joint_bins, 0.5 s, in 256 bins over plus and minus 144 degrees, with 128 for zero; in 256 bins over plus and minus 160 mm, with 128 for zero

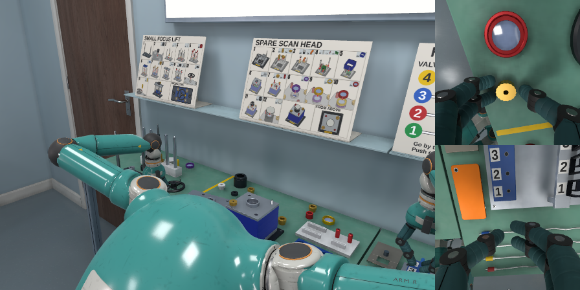R joints 121 119 -60 120 -62 106 -54, 367 -402 157, 1 0 -100, -1 -100 0, 7, tips 0 -13 146, 12 12 147, -12 12 147. L joints 122 135 -91 128 -77 83 3, 323 470 17, 0 -1 -100, 96 -26 0, 29, tips 0 23 146, 12 -23 146, -12 -22 146. Torso joints 276. Base. Camera -383 -443 651, 72 61 -34, 65 -76 0

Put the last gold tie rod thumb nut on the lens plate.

128 128 128 128 128 128 128 15 128 128 128 128 128 128 128 128 128 128 128 128 128 128 128 128 10 128 123 128 128 132 128 128 132 128 128 128 128 128
